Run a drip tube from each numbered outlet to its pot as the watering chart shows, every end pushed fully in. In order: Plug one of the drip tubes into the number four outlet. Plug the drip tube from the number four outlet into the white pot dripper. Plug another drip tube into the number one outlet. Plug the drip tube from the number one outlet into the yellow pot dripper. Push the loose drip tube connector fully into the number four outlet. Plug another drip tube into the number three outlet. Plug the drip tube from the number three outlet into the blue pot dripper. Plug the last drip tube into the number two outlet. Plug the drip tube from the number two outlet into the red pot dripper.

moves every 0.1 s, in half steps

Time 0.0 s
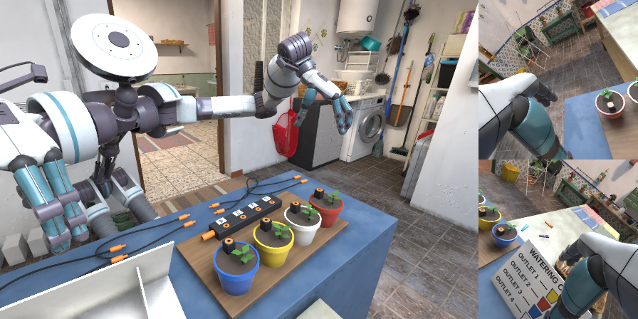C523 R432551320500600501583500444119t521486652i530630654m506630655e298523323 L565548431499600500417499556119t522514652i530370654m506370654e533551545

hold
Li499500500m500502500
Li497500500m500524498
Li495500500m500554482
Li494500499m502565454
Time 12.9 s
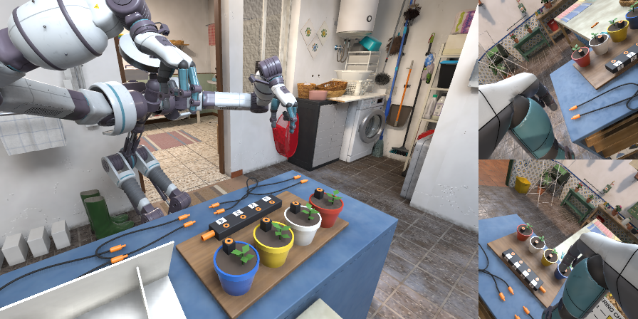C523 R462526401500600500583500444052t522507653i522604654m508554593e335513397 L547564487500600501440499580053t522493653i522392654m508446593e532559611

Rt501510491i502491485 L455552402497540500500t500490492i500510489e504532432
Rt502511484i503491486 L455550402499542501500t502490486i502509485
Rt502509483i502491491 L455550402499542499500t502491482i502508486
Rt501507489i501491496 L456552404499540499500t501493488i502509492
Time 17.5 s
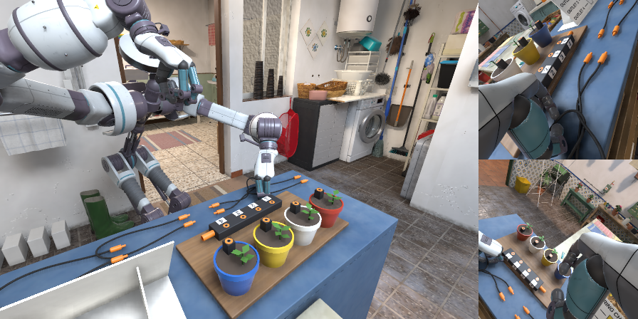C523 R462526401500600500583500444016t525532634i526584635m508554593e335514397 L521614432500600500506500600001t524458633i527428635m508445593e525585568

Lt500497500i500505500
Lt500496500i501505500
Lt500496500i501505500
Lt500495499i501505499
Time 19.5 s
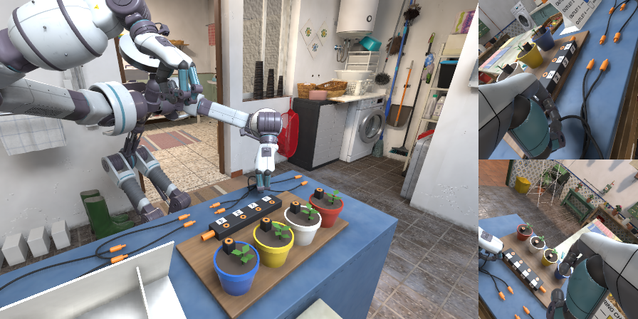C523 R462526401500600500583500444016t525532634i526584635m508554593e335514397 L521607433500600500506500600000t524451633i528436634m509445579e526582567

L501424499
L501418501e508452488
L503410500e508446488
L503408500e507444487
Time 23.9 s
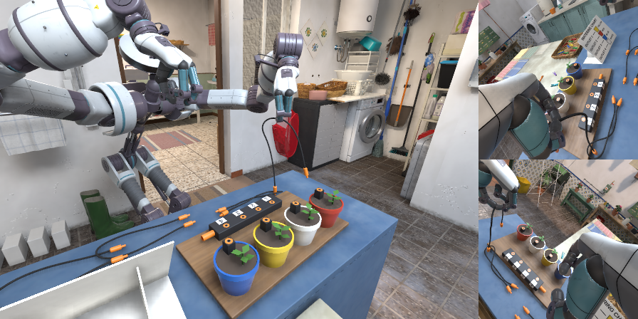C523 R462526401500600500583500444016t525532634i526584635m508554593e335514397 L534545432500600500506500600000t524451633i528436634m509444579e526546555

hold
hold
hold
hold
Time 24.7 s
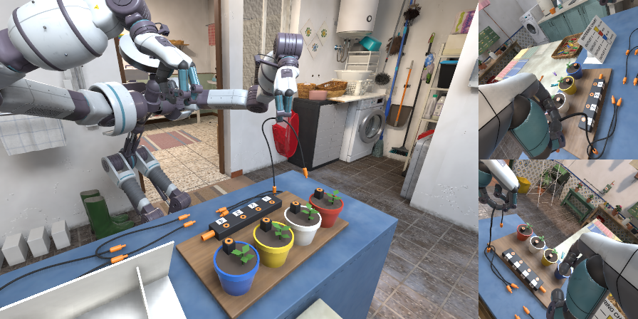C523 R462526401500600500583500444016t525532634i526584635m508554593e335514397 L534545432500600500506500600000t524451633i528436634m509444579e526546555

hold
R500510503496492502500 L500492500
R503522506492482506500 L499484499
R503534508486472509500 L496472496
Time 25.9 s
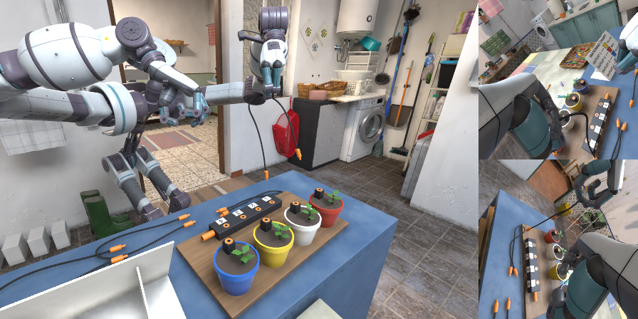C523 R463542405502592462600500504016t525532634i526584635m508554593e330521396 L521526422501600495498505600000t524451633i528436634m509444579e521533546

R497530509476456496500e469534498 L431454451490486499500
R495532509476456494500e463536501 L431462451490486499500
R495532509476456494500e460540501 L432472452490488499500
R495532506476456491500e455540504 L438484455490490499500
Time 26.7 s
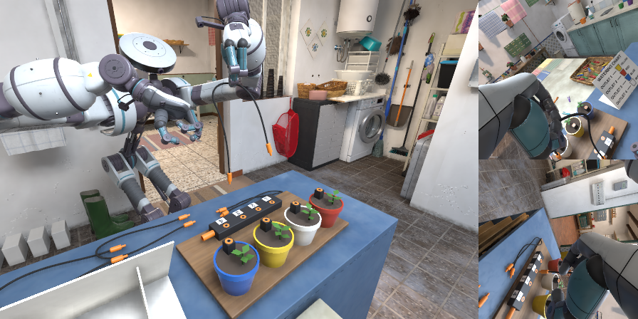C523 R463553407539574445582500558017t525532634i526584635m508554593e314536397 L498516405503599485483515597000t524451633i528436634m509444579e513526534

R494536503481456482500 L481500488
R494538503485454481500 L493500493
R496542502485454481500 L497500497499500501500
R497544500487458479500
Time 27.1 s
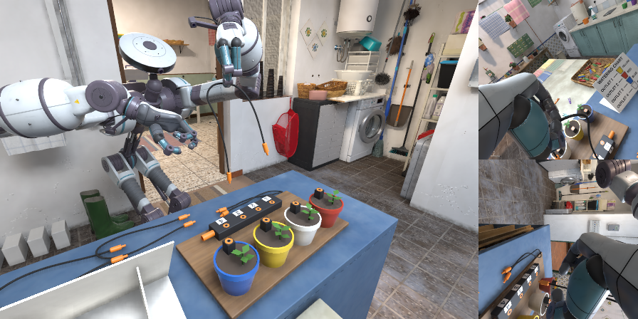C523 R463561408566559454557500582017t525532634i526584635m508554593e304543401 L495516403504599483481517597000t524451633i528436634m509444579e512526533

R499542501490460479500
R499536501492468482500
R500530500495478487500
R500516500497488494500
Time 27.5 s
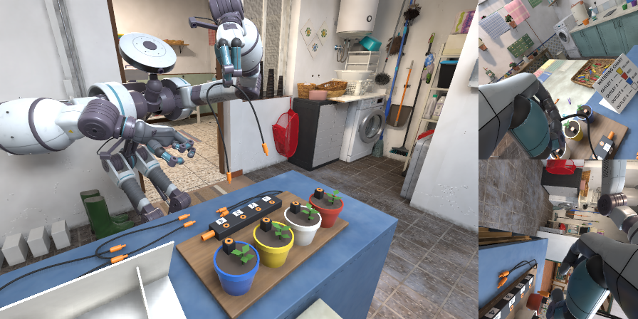C523 R464567409582548467537500593017t525532634i526584635m508554593e300547402 L494516403503598483481517597000t524451633i528436634m509444579e512526533

R500506500 L501500501
hold
R500500500500500500500
R500500500
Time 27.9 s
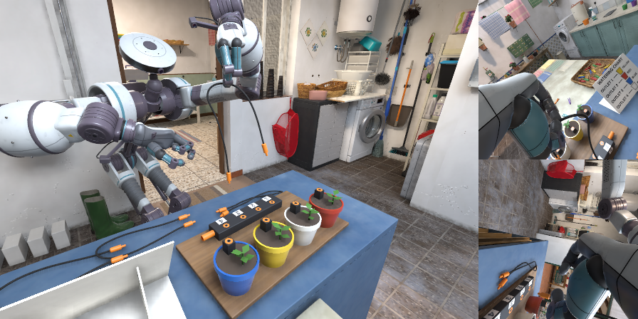C523 R464568409583547469535500594017t525532634i526584635m508554593e300547402 L495516403503598483481517597000t524451633i528436634m509444579e512526533

hold
R509498503500502500500
R527494503501506499500
R548492504501514499500
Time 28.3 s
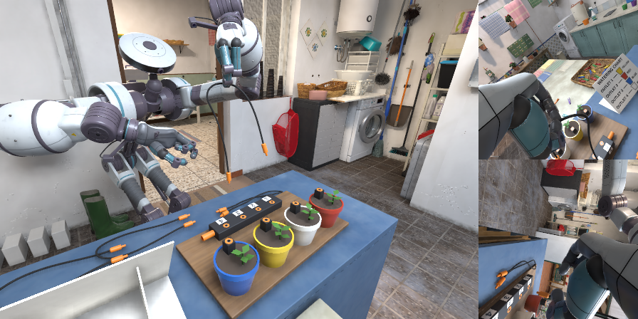C523 R467567409582547467538499593017t525532634i526584635m508554593e302547402 L494516403503598483481517597000t524451633i528436634m509444579e512526533

R562490504500522497500
R572488505501526496500
R578492499503526494500
R579500492501524496500
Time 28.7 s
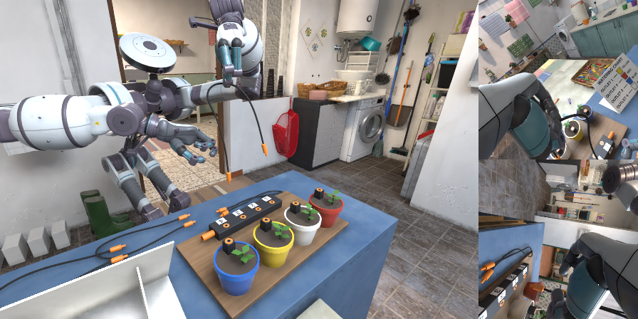C523 R481566409576546454553497585017t525532634i526584635m508554593e314541397 L495516403503599483481517597000t524451633i528436635m509444579e512526533

R565508487498514496500
R545512485
R519510488500502497500
hold
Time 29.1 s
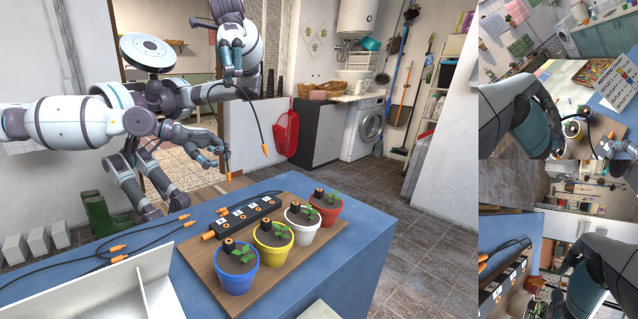C523 R489568406574545450557496582017t525532634i526584635m508554593e324537394 L495517403503599483481517597000t524451633i528436634m509444579e512526533

hold
hold
hold
hold
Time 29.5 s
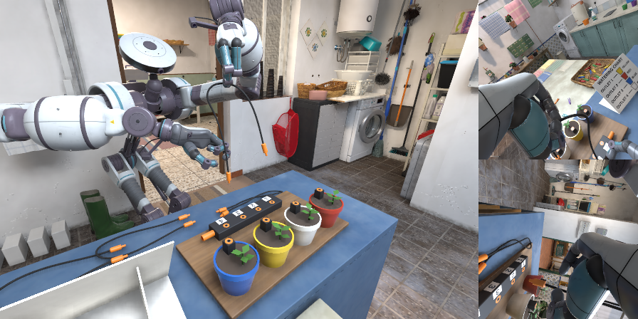C523 R489568406575544450557496582017t525532634i526584635m508554593e323537394 L495516403503598483481517597000t524451633i528436635m509444579e512526533

R508512494
R514524491
R519532488
R519534488t499502500i500498500
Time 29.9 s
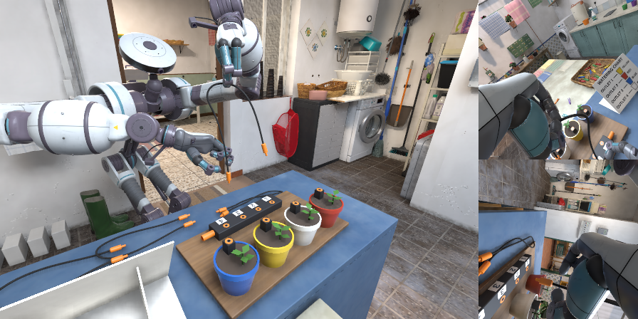C523 R492572404575544450557496582016t525532634i526584635m508554593e326537394 L495516403503598483481517597000t524451633i528436635m509444579e512526533

R519532488t500501500i500499500
R515528490t500506498i501495498m500500498
R510516493t500501500i500498500m500500501
Rt500499500i500499500m500500501
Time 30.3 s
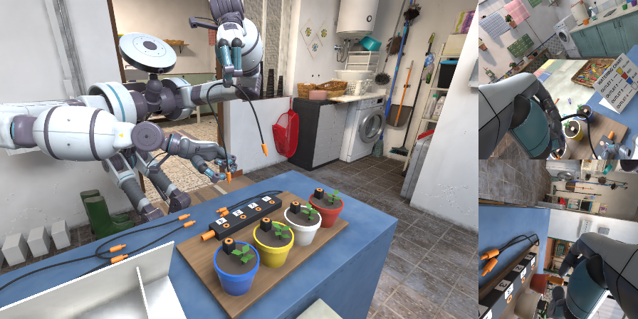C523 R495577402575544450557496582011t524536633i526580634m508554592e329537393 L495516403503599483481517597000t524451633i528436635m509444579e512526533

Rt501505498i501494498m500500498
R499500501t500499500i500499500m500501500
Rt500502501i500497501m500500501
Rt499502501i500497501
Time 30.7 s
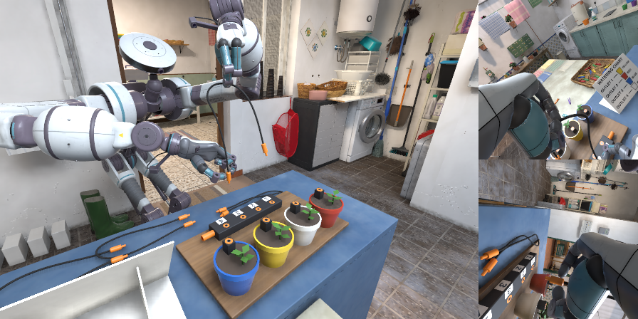C523 R494577402575544450557496582010t525536633i526578635m508554592e329537393 L495516403503598483481517597000t524451633i528436635m509444579e512526533

hold
Rt500504500i501495500
Rt500504500i500496501
Rt500504500i500496500
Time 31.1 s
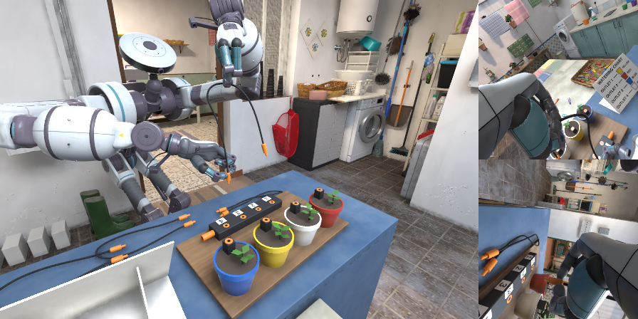C523 R494577402575544450557496582001t524541633i527572636m508554593e329537393 L495516403503598483481517597000t524451633i528436635m509444579e512526533

Rt500504500i501495500
Rt501503498i501495498m500500499
Rt502511494i502489493m500500496
Rt503519489i504483488
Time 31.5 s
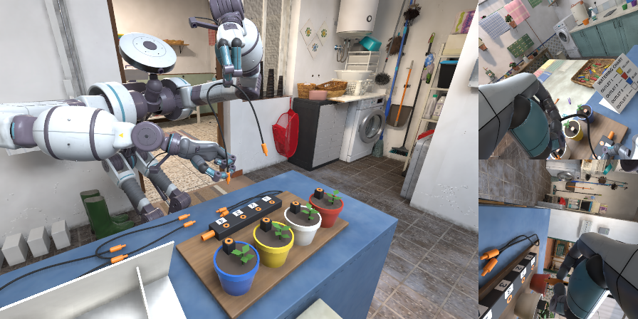C523 R495577402575544450557496582000t524543633i527569635m509554591e329537393 L495516403503598483481517597000t524451633i528436635m509444579e512526533

Rt503520489i504482488m500500496
Rt503520489i504482489m500500496
Rm500500496
Rm500500496
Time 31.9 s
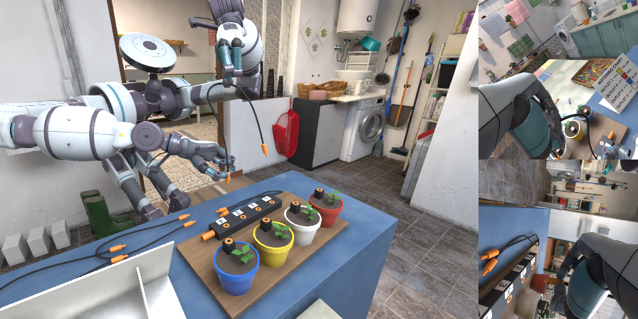C523 R494577402575544450557496582000t524544632i527569634m509554585e329537393 L495516403503598483481517597000t524451633i528436635m509444579e512526533

Rm500500496
hold
Rm500500496
R501504490 L501504490
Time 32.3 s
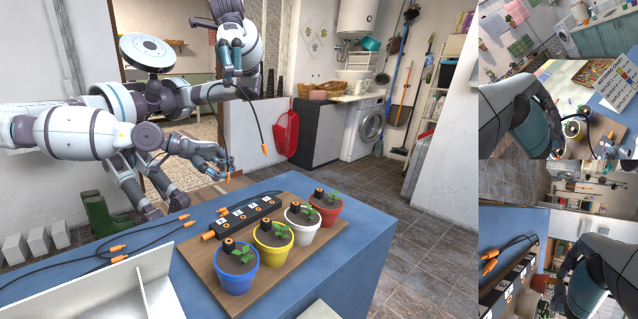C523 R495577402575544450557496582000t524544632i527569634m509554581e329537393 L495516403503598483481517597000t524451633i528436635m509444579e512526533

R501510473 L501512473
R500516453501500499500m500501499e494504500 L499522452
R498520438506500497500 L497528436
R498524429507500496500 L497532431
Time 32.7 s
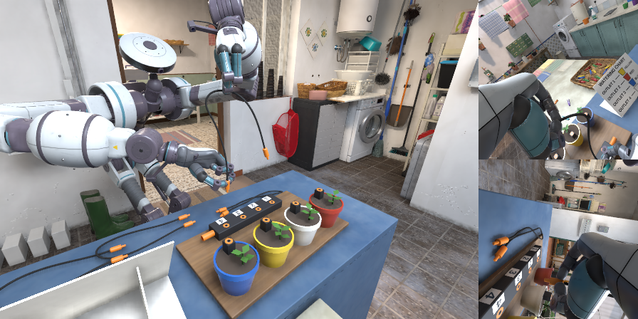C523 R494580393575545451557494582000t524544632i527569634m509555579e329538393 L495521393503599483481517597000t524451633i528436635m509444579e508527527

R498522426505500494500 L497534428e466484460
R498530432504500496500 L498536432499500499500e469468471
R497536436504500496500 L501540438e474464484
R499540452 L500544453e483474489
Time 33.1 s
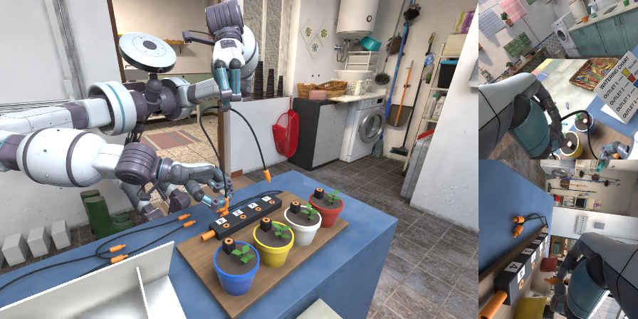C523 R494585381576544453557490582000t524544632i527569634m509555579e328548392 L494527381503599484482516597000t524451633i528436635m509444579e501522520

R499542472501500499500e503528500 L501546473e496484504
R503530491e503510500 L500536489e505494510
R501514499e501502499 Le507498507
hold
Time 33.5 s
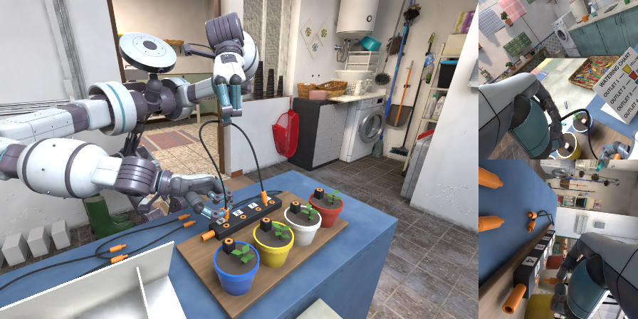C523 R494592377577544453556489582000t524544632i527569634m509555579e328552392 L494534378503599483481517597000t524451633i528436635m509444579e501520520

hold
hold
hold
hold
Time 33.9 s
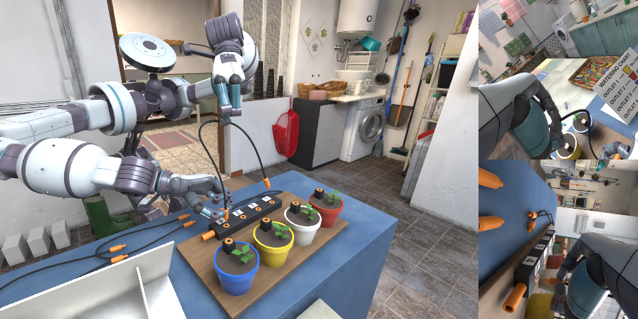C523 R494592377577544453557489582000t524544632i527569634m509555579e328552392 L494534377503598483481517597000t524451633i528436635m509444579e501520521

L501500501
hold
hold
hold
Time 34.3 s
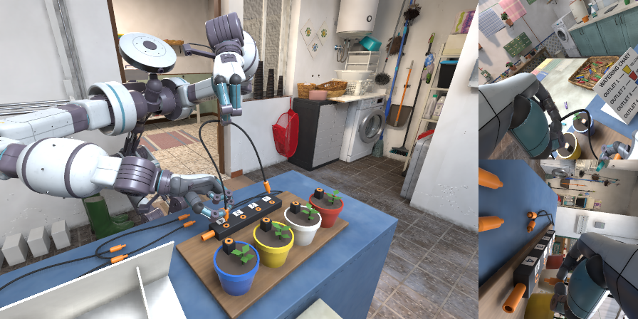C523 R494592377577544453557489582000t524544632i527569634m509555579e328552392 L494534378503598483481517597000t524451633i528436635m509444579e501520521

hold
hold
hold
hold
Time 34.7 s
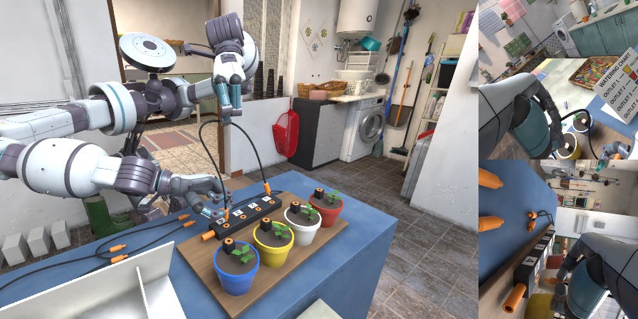C523 R494592377577544453557489582000t524544632i527569634m509555579e328552392 L494534378503598483481517597000t524451633i528436635m509444579e501520521

hold
hold
hold
hold
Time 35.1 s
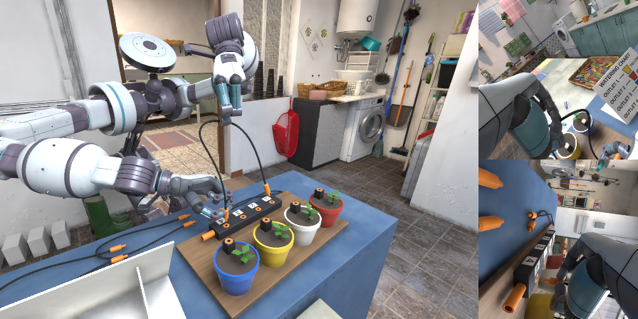C523 R494592377577544453557489582000t524544632i527569634m509555579e328552392 L494534378503598483481517597000t524451633i528436635m509444579e501520521

R500504500
R501508501
R501512501
R500510500t504520489i504482490
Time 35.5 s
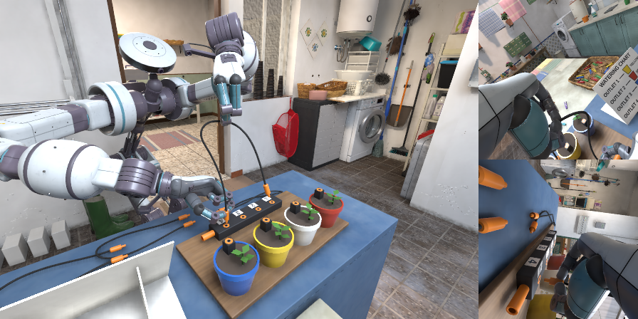C523 R494593377577544453557489582000t524544632i527569634m509555579e329553392 L494534378503598483481517597000t524451633i528436635m509444579e501520521

R500510500
R500510500
R500510500
R500510500
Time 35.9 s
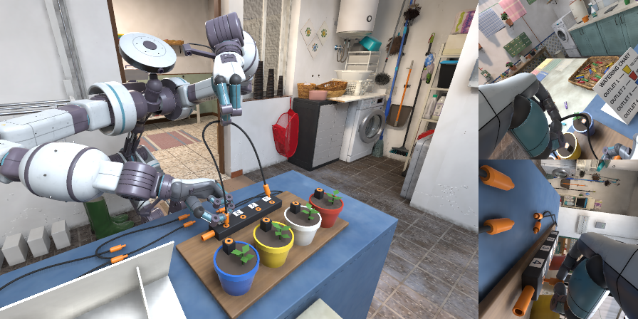C523 R494595377577544453557489582000t524544633i527569635m509555579e329554392 L494534378503598483481517597000t524451633i528436635m509444579e501520521

R500510500
R500510500
hold
hold
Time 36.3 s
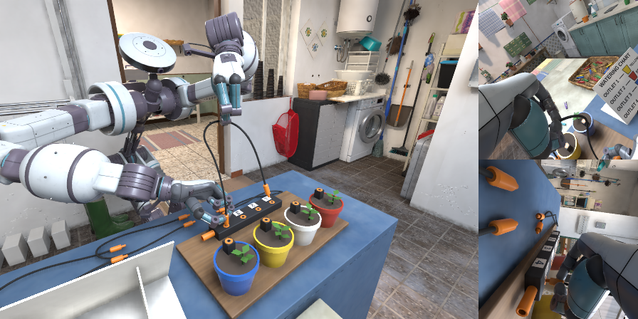C523 R494596377577544453557489582000t524544633i527569635m509555579e329554392 L494534378503598483481517597000t524451633i528436635m509444579e501520521

R501506501
hold
hold
R500506500
hold
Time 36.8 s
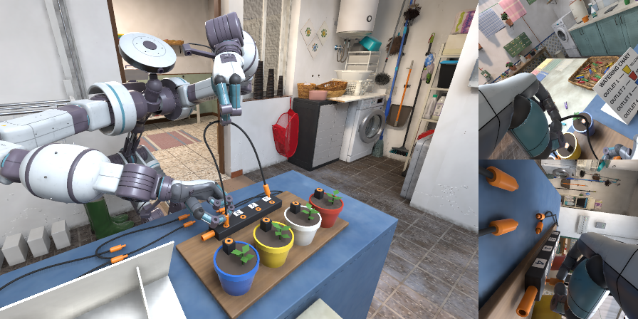C523 R494596377577544453557489582000t524544633i527569635m509555579e329554392 L494534378503598483481517597000t524451633i528436635m509444579e501520521

R501508499
R501508499
R501510499
R501512499
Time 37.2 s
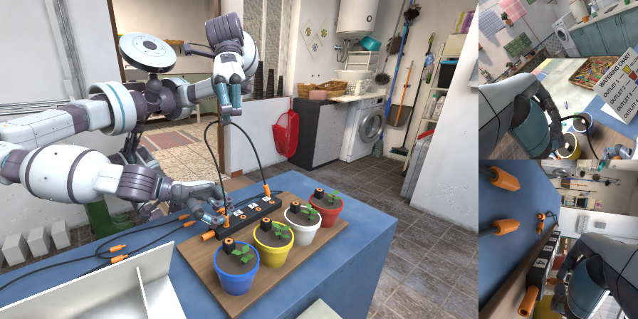C523 R494597377577544453557489582000t524544632i527569635m509555579e329555392 L494534378503598483481517597000t524451633i528436635m509444579e501520521

R500514497
R500516497
R501518496
R501520496
